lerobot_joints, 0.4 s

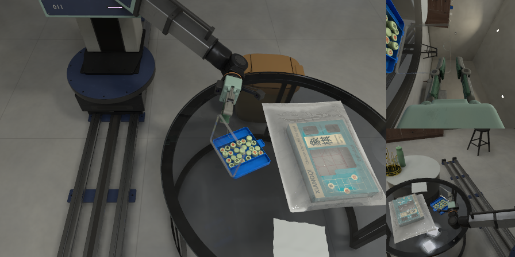R joints -60 67 94 129 77 76 17, 583 505 141, 98 -19 11, -8 16 98, 24. Torso joints 339. Camera 1090 410 788, -58 0 -82, 0 100 0
{"j1.pos": -60.5, "j2.pos": 67.4, "j3.pos": 93.9, "j4.pos": 128.7, "j5.pos": 76.9, "j6.pos": 75.5, "j7.pos": 17.0, "grip.pos": 25, "t1.pos": 338.9}

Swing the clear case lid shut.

{"j1.pos": -60.5, "j2.pos": 70.1, "j3.pos": 88.1, "j4.pos": 122.7, "j5.pos": 85.0, "j6.pos": 73.1, "j7.pos": 20.5, "grip.pos": 48, "t1.pos": 339.0}
